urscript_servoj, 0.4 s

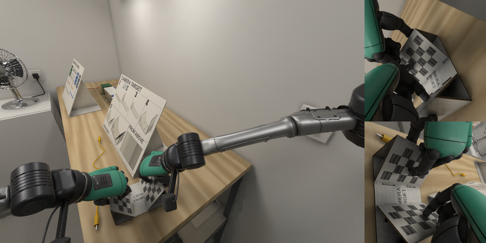R joints 115 41 -118 121 -122 39 -150, 468 -25 50, 26 -12 -96, 46 89 1, 27, tips 14 18 124, 15 77 125, 6 44 65, -10 41 58, -21 40 53. L joints 67 61 -71 130 58 -54 -7, 442 92 44, 33 11 -94, -32 95 0, 11, tips 15 -29 124, 15 -65 125, 6 -45 62, -11 -43 56, -22 -42 51. Torso joints 232. Base. Camera 151 -21 457, 83 -21 -51, -23 -97 3
servoj([2.0012, 0.7145, -2.0579, 2.1041, -2.1337, 0.6844, -2.6213]) # right
rq_move(182) # right
set_thumb([0.014, 0.018, 0.124]) # right
set_index([0.015, 0.077, 0.125]) # right
set_middle([0.006, 0.044, 0.065]) # right
set_ring([-0.010, 0.041, 0.058]) # right
set_little([-0.021, 0.040, 0.053]) # right
servoj([1.1738, 1.0569, -1.2336, 2.2604, 1.0115, -0.9456, -0.1294]) # left
rq_move(225) # left
set_thumb([0.015, -0.029, 0.124]) # left
set_index([0.015, -0.065, 0.125]) # left
set_middle([0.006, -0.045, 0.062]) # left
set_ring([-0.011, -0.043, 0.056]) # left
set_little([-0.022, -0.042, 0.051]) # left
set_torso([0.232])
set_base([0.000, 0.000, 0.0000])

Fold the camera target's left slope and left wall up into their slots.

servoj([2.0035, 0.7077, -2.0682, 2.0889, -2.1127, 0.6904, -2.6440]) # right
rq_move(224) # right
set_thumb([0.015, 0.024, 0.123]) # right
set_index([0.015, 0.070, 0.124]) # right
set_middle([0.006, 0.044, 0.066]) # right
set_ring([-0.010, 0.041, 0.059]) # right
servoj([1.1658, 1.0480, -1.2441, 2.2445, 1.0080, -0.9415, -0.1356]) # left
rq_move(255) # left
set_thumb([0.016, -0.047, 0.119]) # left
set_index([0.018, -0.048, 0.120]) # left
set_middle([0.006, -0.046, 0.063]) # left
set_base([0.000, 0.000, 0.0002])
